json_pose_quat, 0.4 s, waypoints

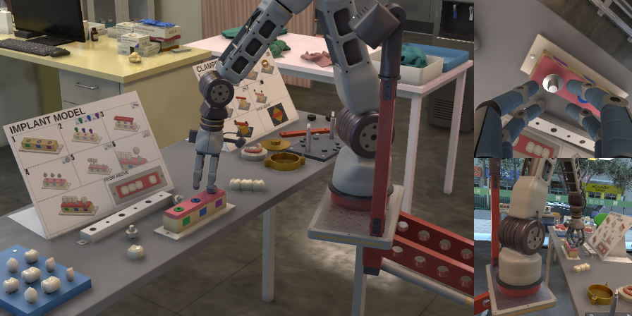R 672 205 86, 13 3 -99, -25 97 0, 35, tips 18 -26 146, 18 26 146, -18 25 146, -18 -25 146. Base. Camera 82 1785 826, 28 -88 -37, -95 -30 0
{"arm": {"position": [0.672, 0.205, 0.086], "rotation": [0.066, -0.123, 0.990, 0.007], "gripper": 0.035, "thumb": [0.018, -0.026, 0.146], "index": [0.018, 0.026, 0.146], "middle": [-0.018, 0.025, 0.146], "ring": [-0.018, -0.025, 0.146]}, "base": [0.000, 0.000, 0.000]}

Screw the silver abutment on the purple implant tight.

{"arm": {"position": [0.664, 0.214, 0.086], "rotation": [0.059, -0.497, 0.865, 0.035], "index": [0.018, 0.025, 0.146], "middle": [-0.018, 0.026, 0.147], "ring": [-0.018, -0.026, 0.146]}}
